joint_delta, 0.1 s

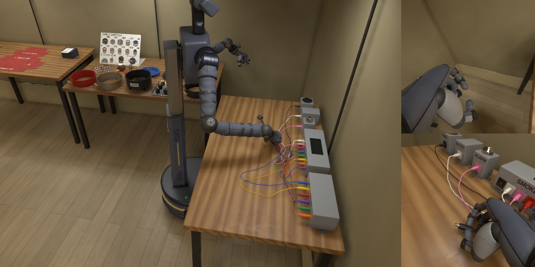R joints -13 46 4 92 84 -52 -20, 423 -368 873, -9 43 -90, 98 21 0, 0, tips 17 35 106, 20 56 108, 7 45 63, -10 42 56, -22 42 51. L joints -11 35 17 128 35 -78 42, 441 350 1024, 14 -31 -94, -91 -42 0, 12, tips 17 -27 107, 17 -66 108, 6 -44 74, -10 -40 66, -21 -39 60. Torso joints 831. Base. Camera -182 -1757 2032, 11 79 -60, 99 -14 -1

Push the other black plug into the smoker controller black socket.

R520486480515433532595500t502510495i500490494m500500500r499499500l500500500 L500500500500500500500499i500500500m500500500r500500500l500500500 B500500500
